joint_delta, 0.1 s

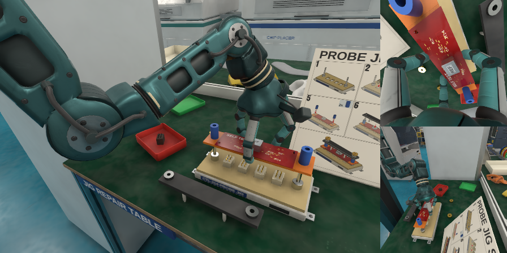R joints 31 10 102 -22 -78 -148, 411 -243 103, 0 0 -100, -42 91 0, 68, tips 0 -39 151, 42 24 152, -35 20 152. Torso joints 765. Base. Camera 9 -303 408, 73 42 -53, 46 -89 -8

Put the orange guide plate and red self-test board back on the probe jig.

R496498505498498502485t500503499i487492498m509501499 B500500500
